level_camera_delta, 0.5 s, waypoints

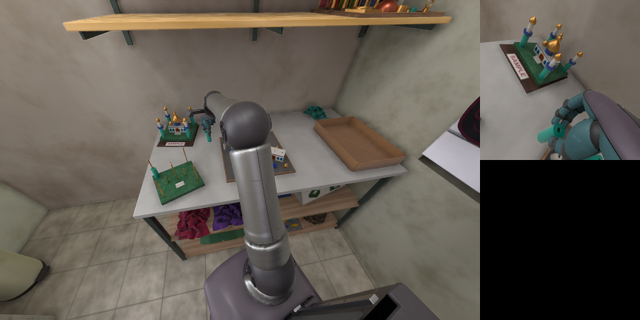R -165 482 687, 0 100 0, -48 0 87, 15, tips 15 31 124, 24 61 125, 6 62 125, -10 41 57, -22 41 51. Base. Camera 1466, 0 71 71, 100 0 0

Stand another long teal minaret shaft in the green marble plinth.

R401457416500506500485t501517495i499492498m500491497r499501499l500500500 B500500500
